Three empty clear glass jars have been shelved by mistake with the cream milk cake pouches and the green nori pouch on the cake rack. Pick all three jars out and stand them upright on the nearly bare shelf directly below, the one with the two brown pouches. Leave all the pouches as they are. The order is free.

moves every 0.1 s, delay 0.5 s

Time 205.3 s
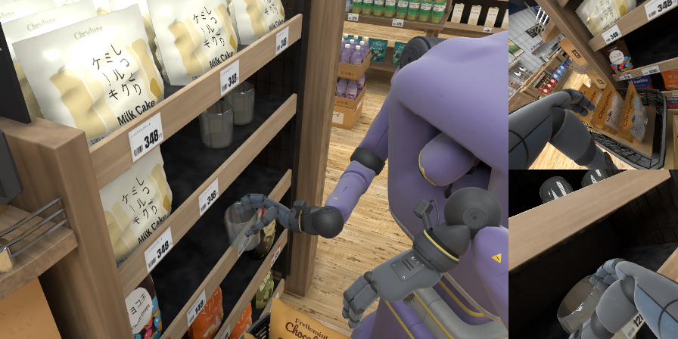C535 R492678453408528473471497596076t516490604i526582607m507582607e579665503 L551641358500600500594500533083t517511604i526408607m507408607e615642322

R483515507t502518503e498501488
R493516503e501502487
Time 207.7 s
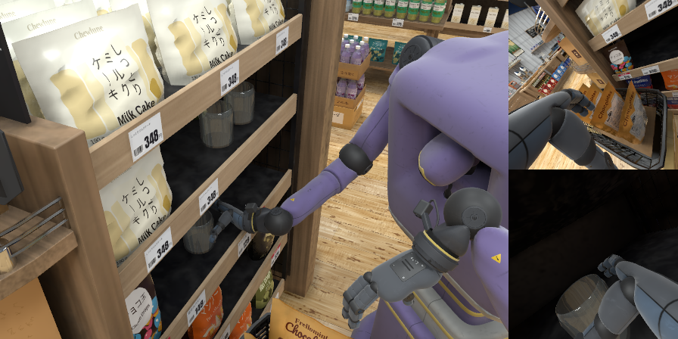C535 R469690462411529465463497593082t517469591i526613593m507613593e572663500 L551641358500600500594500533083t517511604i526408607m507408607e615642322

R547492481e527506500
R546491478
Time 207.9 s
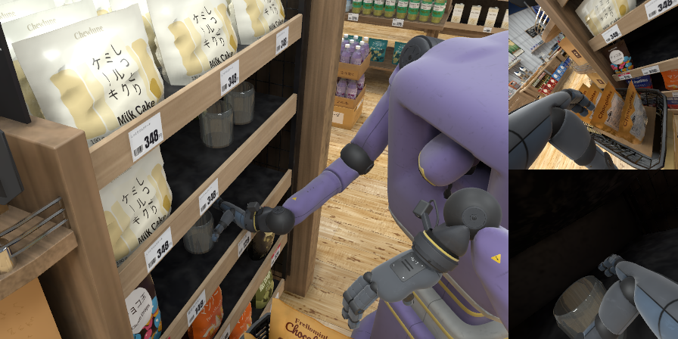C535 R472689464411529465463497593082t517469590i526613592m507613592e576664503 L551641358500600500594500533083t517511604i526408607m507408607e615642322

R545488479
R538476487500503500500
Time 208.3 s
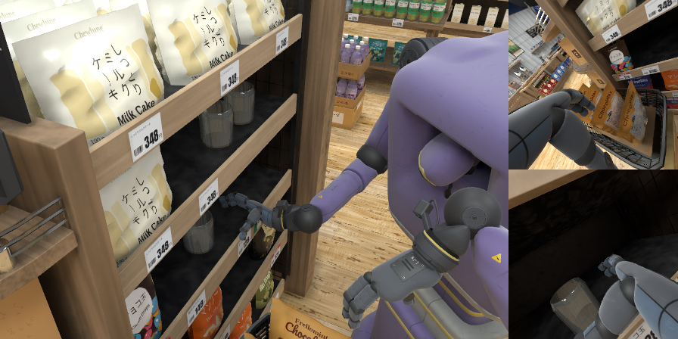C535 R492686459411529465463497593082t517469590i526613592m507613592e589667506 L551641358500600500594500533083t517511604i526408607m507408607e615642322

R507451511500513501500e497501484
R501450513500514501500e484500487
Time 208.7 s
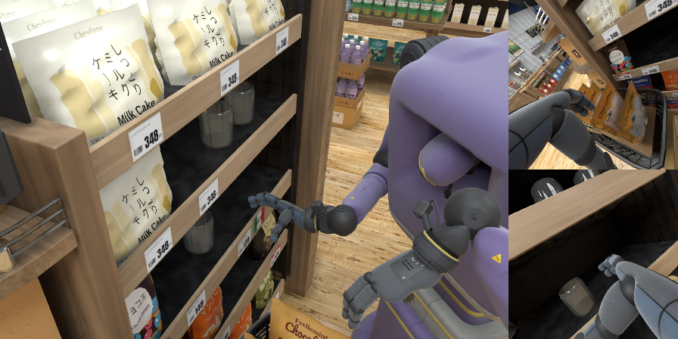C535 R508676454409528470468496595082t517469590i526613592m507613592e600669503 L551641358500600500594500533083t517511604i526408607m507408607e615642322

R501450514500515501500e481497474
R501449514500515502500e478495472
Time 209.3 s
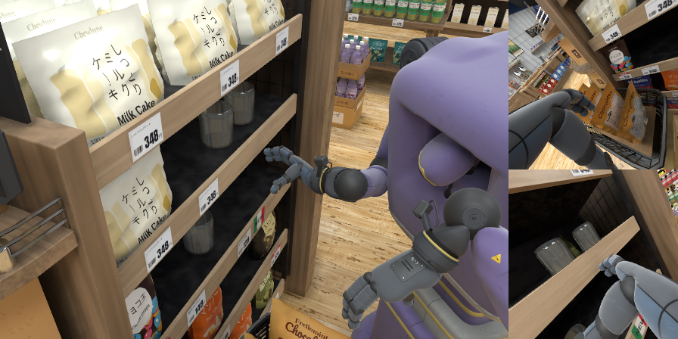C535 R510644463404527501500497600082t517469590i526613592m507613592e591668491 L551641358500600500594500533083t517511604i526408607m507408607e615642322

R484486514e488494495
R490495509e497498496
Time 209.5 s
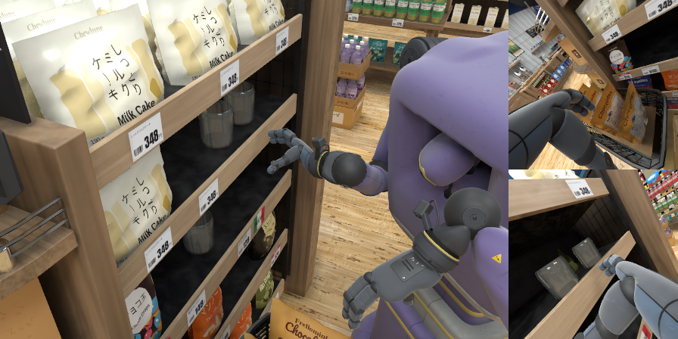C535 R510633466404526511511497599082t517469590i526613592m507613592e586667485 L551641358500600500594500533083t517511604i526408607m507408607e615642322

hold
R501499501
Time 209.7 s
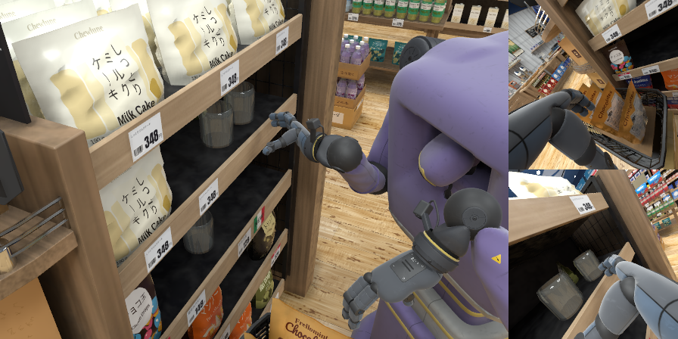C535 R507624470405525519519497598082t517469590i526613592m507613592e579664481 L551641358500600500594500533083t517511604i526408607m507408607e615642322

hold
R500499501t500502502i500496503m500496503
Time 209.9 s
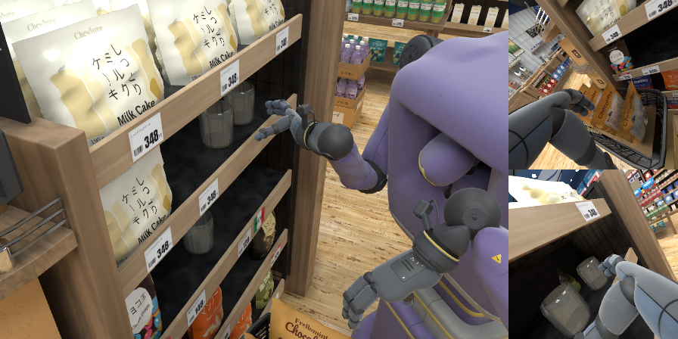C535 R503620473406525521521497598082t517469590i526613592m507613592e576663480 L551641358500600500594500533083t517511604i526408607m507408607e615642322

R491500505t500508508i500487510m500487510
R479501511499501500500t500511509
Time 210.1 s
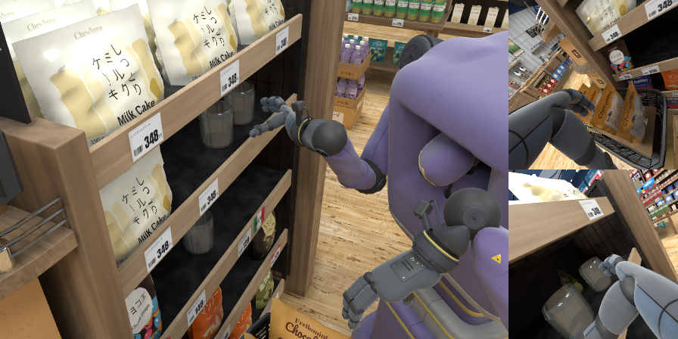C535 R502620474405525521521497598082t517469590i526613592m507613592e576663480 L551641358500600500594500533083t517511604i526408607m507408607e615642322

R468503516i500487508m500487508
R461503518t500506504i500487507m500487507
R463503516t500504503i500487505m500487505
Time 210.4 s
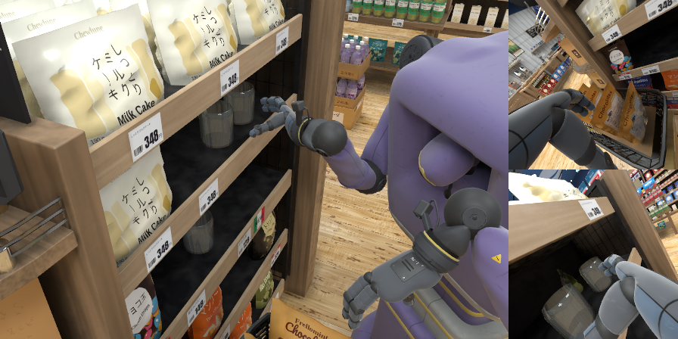C535 R502620474405525521521497598082t517469590i526613593m507613593e576663480 L551641358500600500594500533083t517511604i526408607m507408607e615642322

R469502512t500505503i500489503m500489503e481491507
R479500507t500506503i500497501m500497501
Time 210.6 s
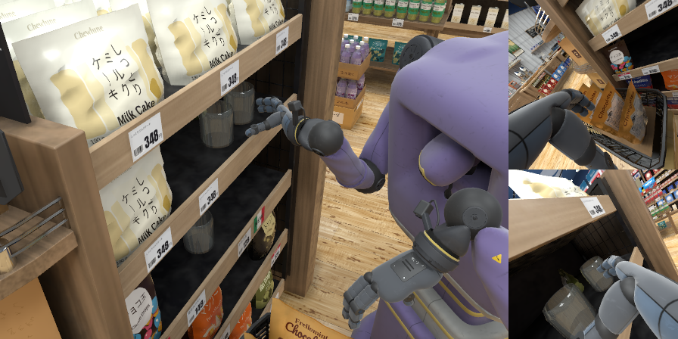C535 R498621476406525521521497598082t517475596i526604600m507604600e574662480 L551641358500600500594500533083t517511604i526408607m507408607e615642322

R489499504t499510504i500495500m500495500
R496499501t500506502i500498500m500499500
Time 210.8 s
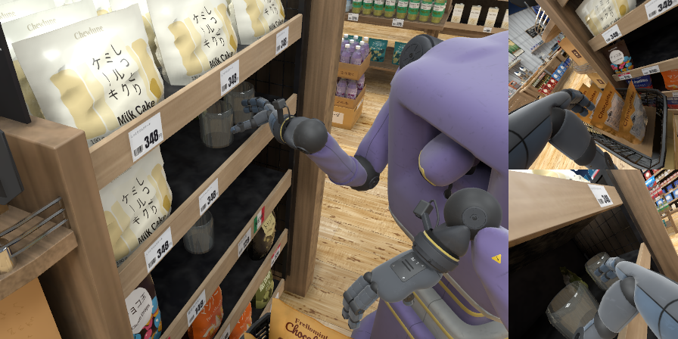C535 R489622480406525522522498598082t517480599i526597604m507597604e570661482 L551641358500600500594500533083t517511604i526408607m507408607e615642322

Rt500508502i500494500m500497500
Rt501508503i500493501m500496501
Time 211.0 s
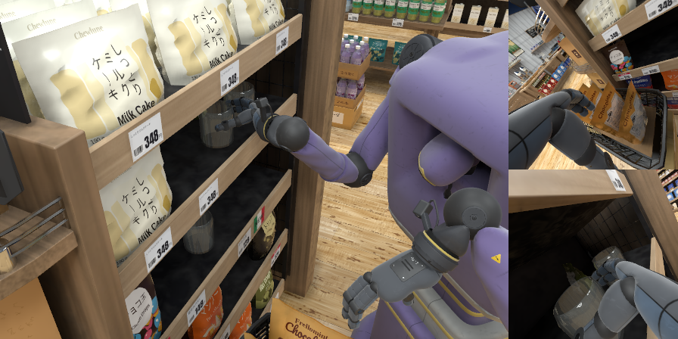C535 R481623483406525521522498598082t517482601i526589607m507589607e566659483 L551641358500600500594500533083t517511604i526408607m507408607e615642322

Rt500512503i500488500m500492500
Rt500513503i500487500m500491500
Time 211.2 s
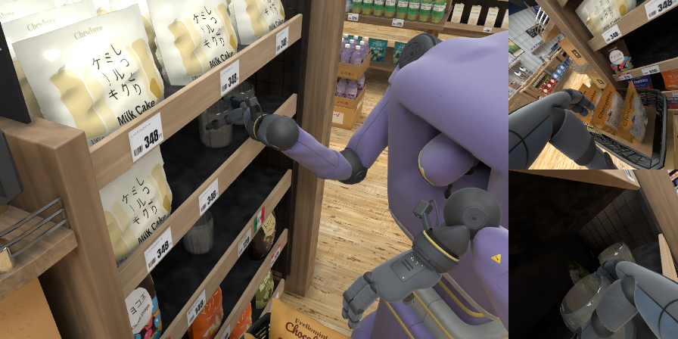C535 R478623484406525521521498598082t517487603i526588607m507588607e564658484 L551641358500600500594500533083t517511604i526408607m507408607e615642322

Rt501514503i500487500
Rt501515503i500486500m500491500
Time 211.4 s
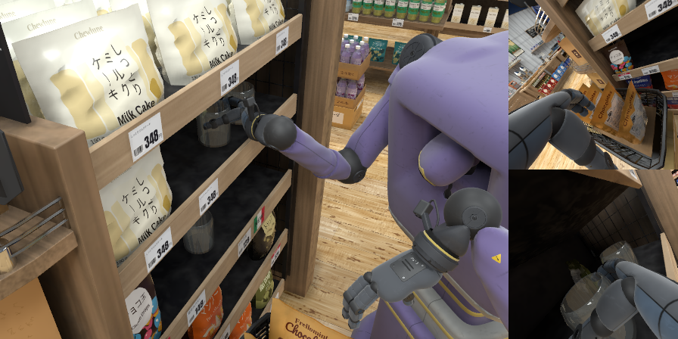C535 R478623484406525521521498598082t517489604i526587607m507587607e564658484 L551641358500600500594500533083t517511604i526408607m507408607e615642322

R506492498
R513484495t501516504i500485500m500490500
R521478492t501517504i500484500
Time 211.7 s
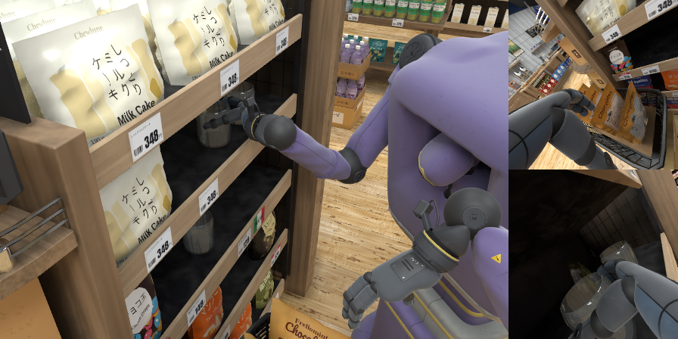C535 R478623483406525521521498598080t517490604i526586606m507586606e564658484 L551641358500600500594500533083t517511604i526408607m507408607e615642322

R527477489t501519504
R536483484
R545492479t502522504i500481500m500488501e515506489
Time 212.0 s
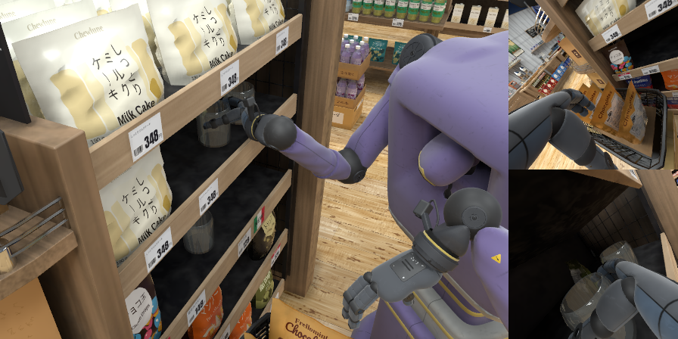C535 R479622483406526521521498598079t517491604i526585606m507585606e564658483 L551641358500600500594500533083t517511604i526408607m507408607e615642322

R549498478e515507496
R548503479t502522504i500479500m500486501e513506501
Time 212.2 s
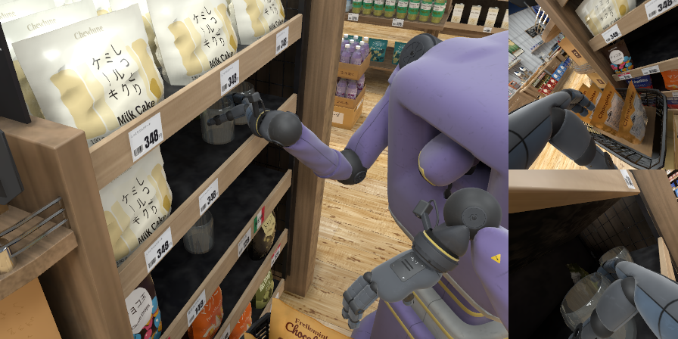C535 R483618481406526521521498598081t516489604i526586606m507586606e564658482 L551641358500600500594500533083t517511604i526408607m507408607e615642322

R539518486500498500500i500478499m500486500e525512508
R526536496500495500500t502523503i500477499m500485500e539519518
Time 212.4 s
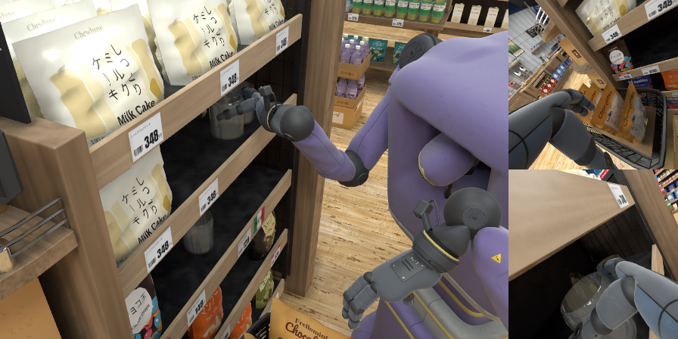C535 R491614478406525521521498598080t516490605i526586606m507586606e566658479 L551641358500600500594500533083t517511604i526408607m507408607e615642322

R515547504500492500500t502525504e541518532
R507550507500491500500t502526504i500476499e536513540
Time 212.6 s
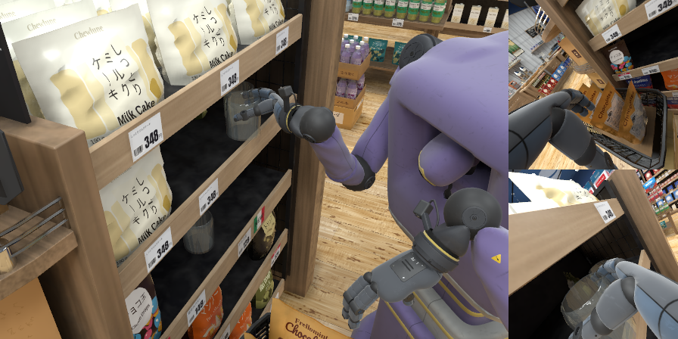C535 R501613473406525521521498598079t517492605i526587606m507587606e570660477 L551641358500600500594500533083t517511604i526408607m507408607e615642322

R504551508500491500500e532508541
R504552508500491500500e530504541
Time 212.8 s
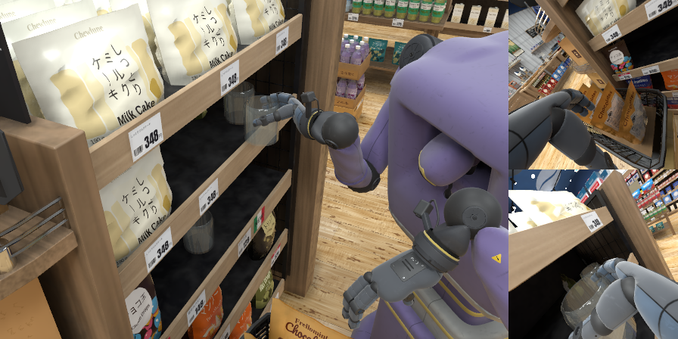C535 R510617469405525520520498598080t516491605i526586606m507586606e575662479 L551641358500600500594500533083t517511604i526408607m507408607e615642322

R504552509500491500500e526500539
R504552509500491500500e522496536
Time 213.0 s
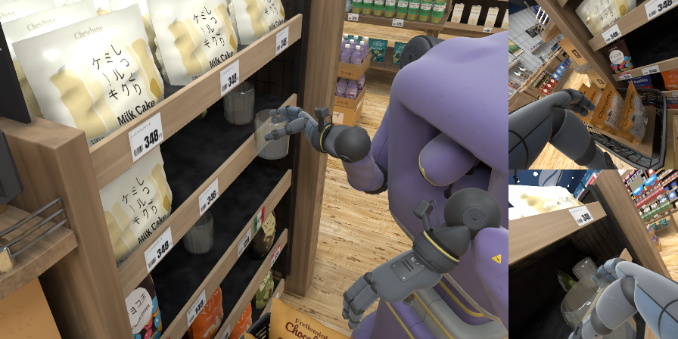C535 R514628469404525514514498599079t517492605i526586606m507586606e584667486 L551641358500600500594500533083t517511604i526408607m507408607e615642322

R501551509500491500500e515494532
R496549511500491500500e508494528
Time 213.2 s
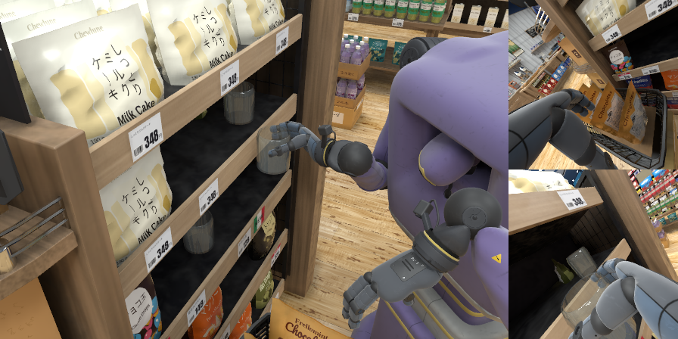C535 R514639471403525507507498600079t516491605i526586606m507586606e592668495 L551641358500600500594500533083t517511604i526408607m507408607e615642322

R485541514500493500500e497494522
R472530517500494500500
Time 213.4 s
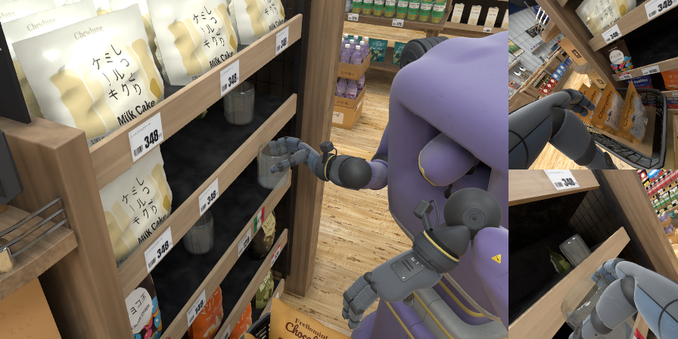C535 R515651473403525500500498600080t516491605i526586606m507586606e598668504 L551641358500600500594500533083t517511604i526408607m507408607e615642322

R463517519500495500500
R459507519500496499500
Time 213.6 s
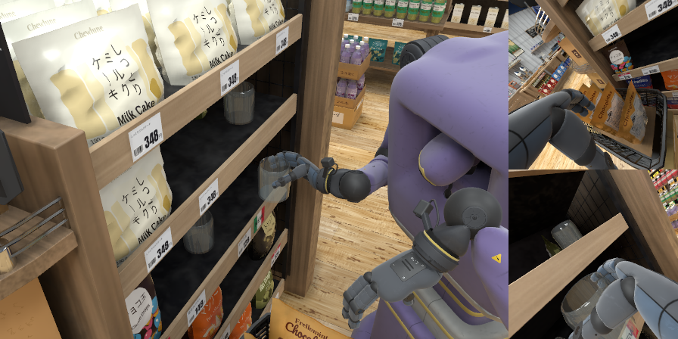C535 R516663474403525493492497600080t516491605i526586606m507586606e602667512 L551641358500600500594500533083t517511604i526408607m507408607e615642322

R457501518500496500500
R457500518500497500500t502525504m500484500e483500495
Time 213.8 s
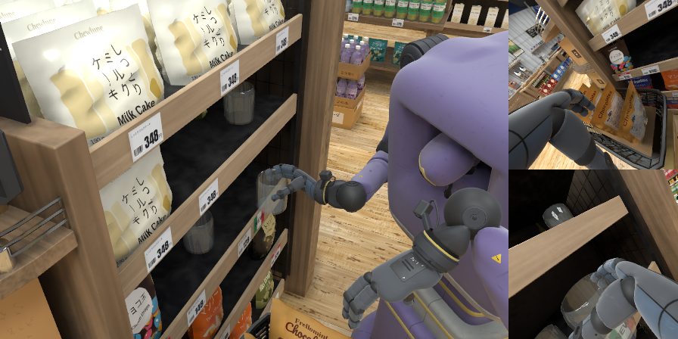C535 R513673477404525488487497599080t516491605i526586606m507586606e602666517 L551641358500600500594500533083t517511604i526408607m507408607e615642322

R464505516500498500500e493505484
R475513510500498500500e495504484
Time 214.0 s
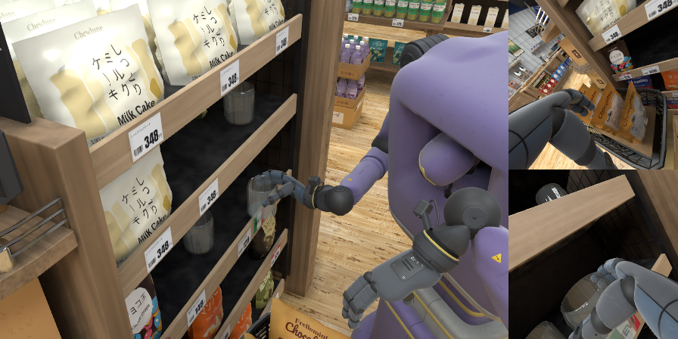C535 R504678481404525484483497598080t516491605i526586606m507586606e597664520 L551641358500600500594500533083t517511604i526408607m507408607e615642322

R486516506e494502490
R496516502
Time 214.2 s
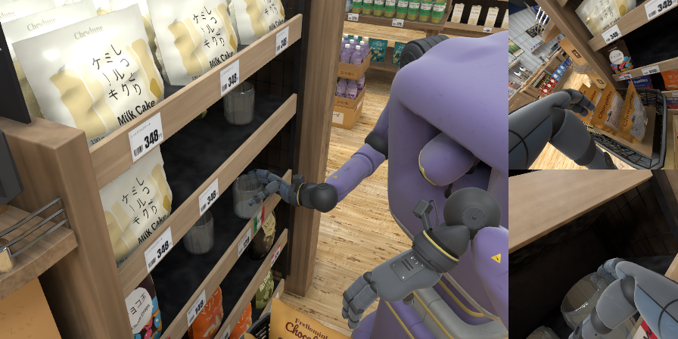C535 R494679485405525481480498598080t516491605i526586606m507586606e592663522 L551641358500600500594500533083t517511604i526408607m507408607e615642322

R500513500e501503490
R501511500e506505485
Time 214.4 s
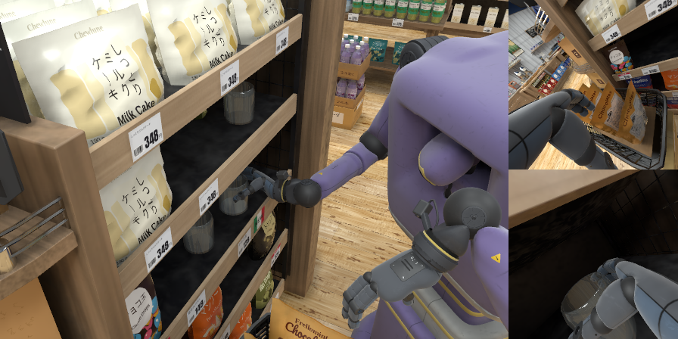C535 R486680489405525479478498598080t516491605i526586606m507586606e590664518 L551641358500600500594500533083t517511604i526408607m507408607e615642322

R501507500e505504487
R501502500t503524504
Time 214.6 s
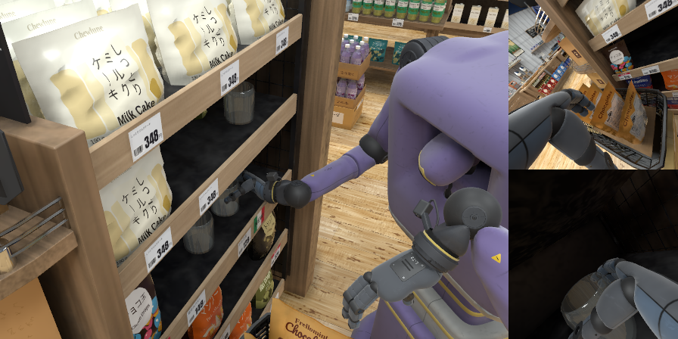C535 R482684490406525478477498597080t516491605i526586606m507586606e589665516 L551641358500600500594500533083t517511604i526408607m507408607e615642322

hold
hold
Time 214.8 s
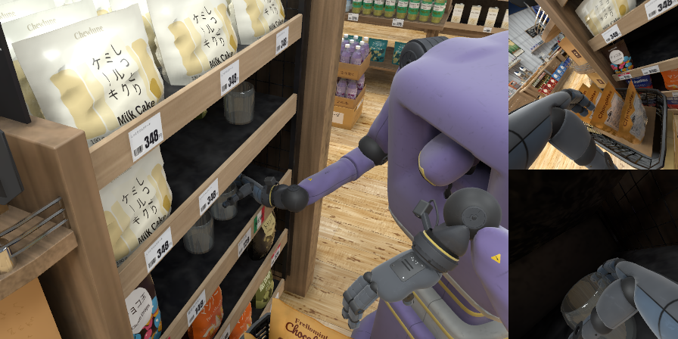C535 R482688490406525478477498597080t516491605i526586606m507586606e589665514 L551641358500600500594500533083t517511604i526408607m507408607e615642322

Rt501514503i500485500m500490500
R501499500t500502500i500498500m500498500
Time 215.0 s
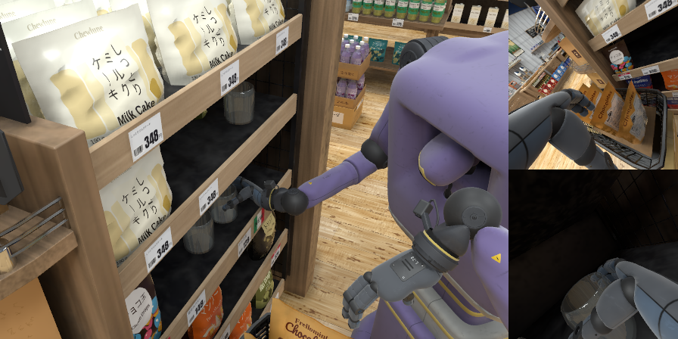C535 R482690490406525478477498597080t517491605i526586606m507586606e591666512 L551641358500600500594500533083t517511604i526408607m507408607e615642322

Rt500498499i500502500m500502500
Rt500496498i500504500m500504500
Rt499493497i500511497m500511497
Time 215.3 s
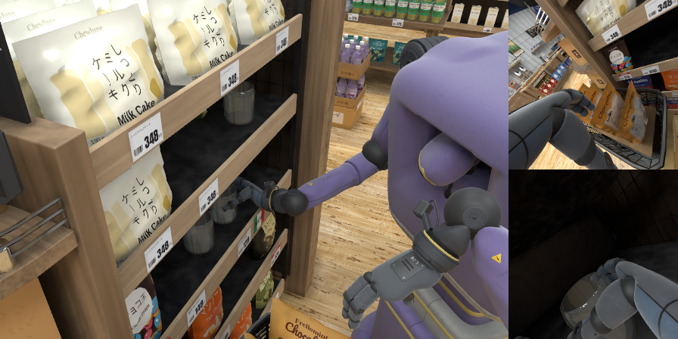C535 R482690490406525478477497597080t518491605i526586606m507586606e591666511 L551641358500600500594500533083t517511604i526408607m507408607e615642322

Rt498485492i500525486m500519490
Rt499483488i500523486m500521487
R502498501i500515489m500515489
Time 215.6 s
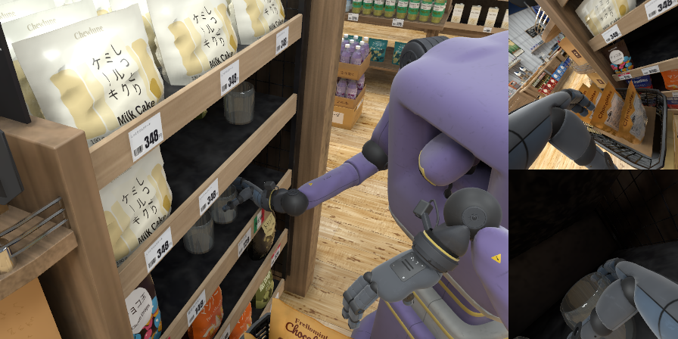C535 R482690490406525478477497597082t518490604i526587606m507587606e591666511 L551641358500600500594500533083t517511604i526408607m507408607e615642322

R509497503
R519495504t500497497
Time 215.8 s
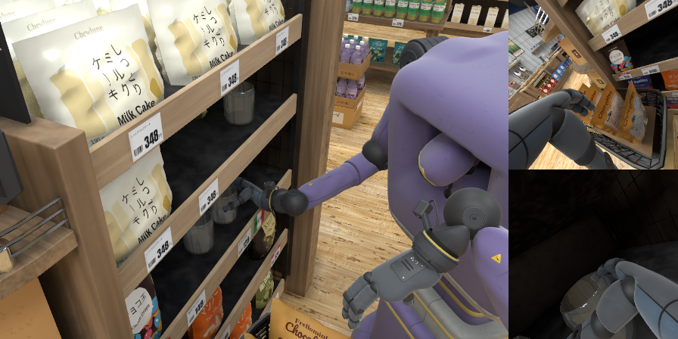C535 R482690490406525478477498597082t518487603i526591606m507591606e591666511 L551641358500600500594500533083t517511604i526408607m507408607e615642322

R532494501
R542493495t500499499
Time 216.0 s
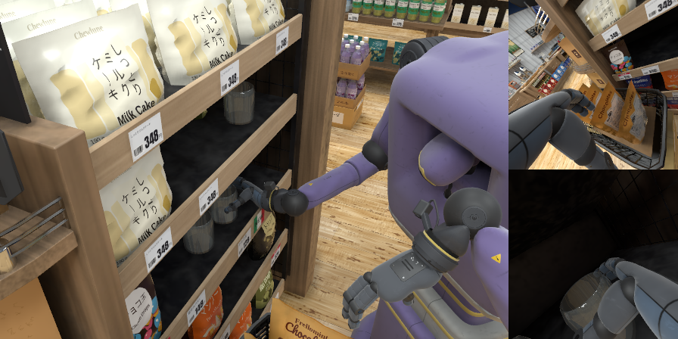C535 R482690490406525478477498597082t517476597i526607597m507607597e591666511 L551641358500600500594500533083t517511604i526408607m507408607e615642322

R546492487
R546491481e532499500
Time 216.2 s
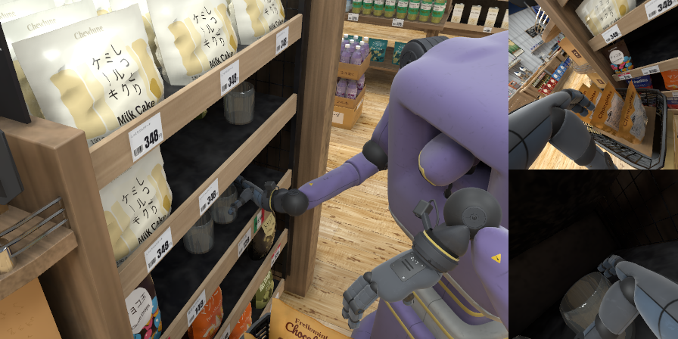C535 R483690490406525478477498597082t517470592i526613593m507613593e592666512 L551641358500600500594500533083t517511604i526408607m507408607e615642322

R545489480
R543485483
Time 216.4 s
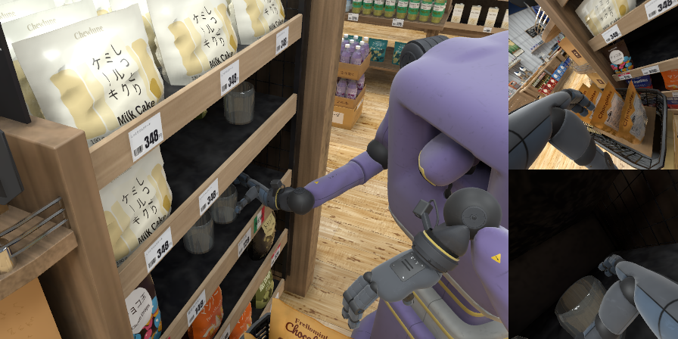C535 R490689491406525478477498597082t517469591i526613592m507613592e598666514 L551641358500600500594500533083t517511604i526408607m507408607e615642322

R534473491500504501500e521496499
R523461500500509501500e507498500
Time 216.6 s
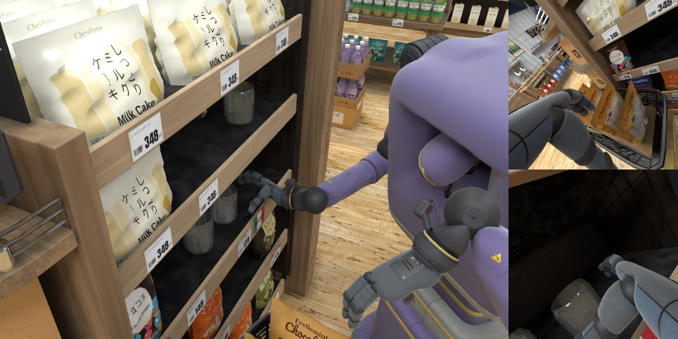C535 R500687488406525478477498597082t517469590i526613592m507613592e606666515 L551641358500600500594500533083t517511604i526408607m507408607e615642322

R513454508499512501500e499502495
R505452513499514501500e488504495
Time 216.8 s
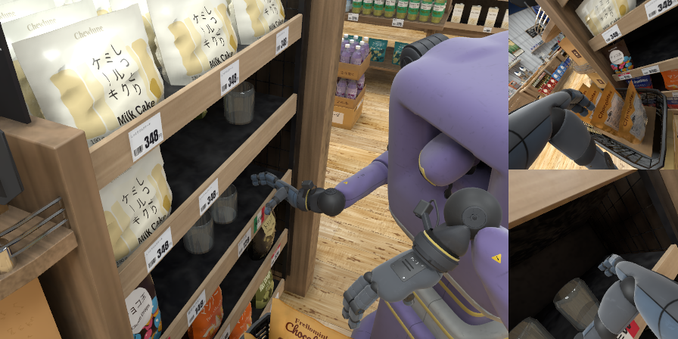C535 R510685484406525478477498597082t517469590i526613592m507613592e613666515 L551641358500600500594500533083t517511604i526408607m507408607e615642322

R502452515500514501500e481505493
R501452515500513501500e474505494
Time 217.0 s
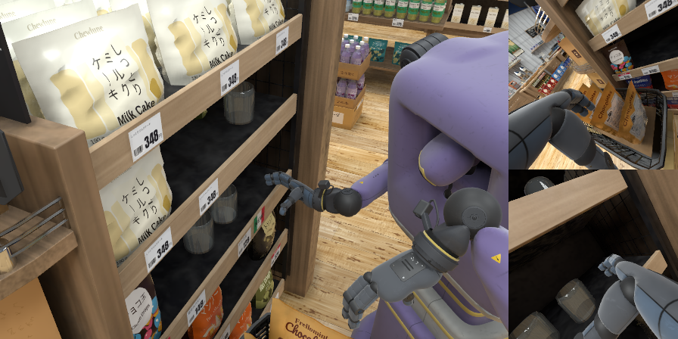C535 R518679481405525481479497598082t517469590i526613592m507613592e619665515 L551641358500600500594500533083t517511604i526408607m507408607e615642322

R501452515500514501500e471506489
R501452515500514502500e472506480
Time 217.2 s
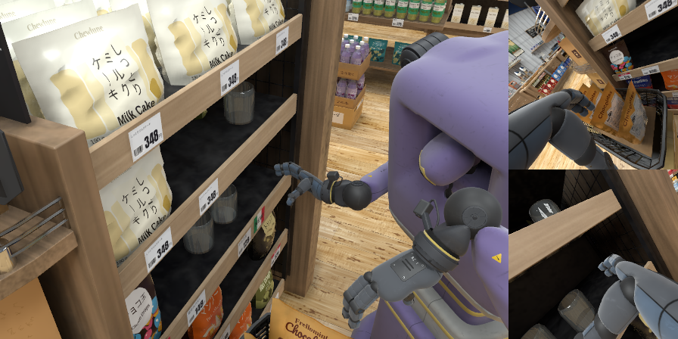C535 R521669483404524489488498599082t517469590i526613592m507613592e619665514 L551641358500600500594500533083t517511604i526408607m507408607e615642322

R501451515500514502500e472506474
R500451516500513501500e466504472
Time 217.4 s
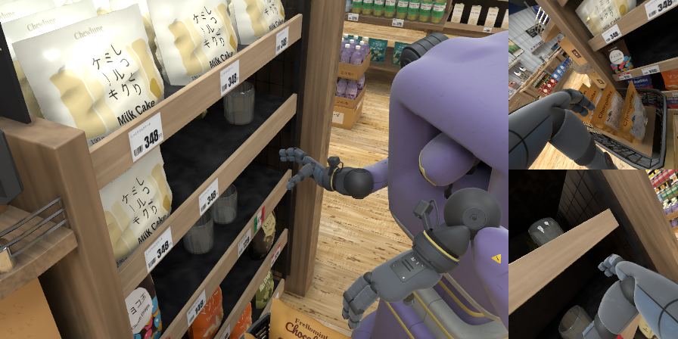C535 R521659487403524500499498600082t517469590i526613592m507613592e615666513 L551641358500600500594500533083t517511604i526408607m507408607e615642322

R496455517499512501500e462500476
R490462518500510501500e460497482
